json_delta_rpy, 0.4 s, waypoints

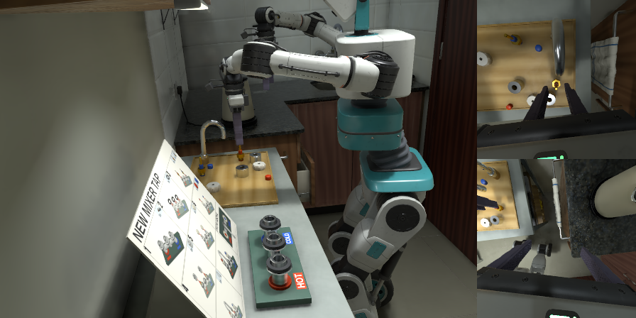R 400 -241 1070, 0 0 -100, 0 -100 0, 128. L 480 34 930, 0 0 -100, 29 -96 0, 42. Base. Camera 188 1274 1367, 22 -90 -37, -98 -20 -9

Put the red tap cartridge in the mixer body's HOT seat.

{"right": {"position": {"x": 0.1, "y": 0.0, "z": 0.0}}, "left": {"position": {"x": -0.4, "y": 0.7, "z": -53.2}}, "base": {"forward": -0.2, "left": 0.0, "turn_left": 0.0}}
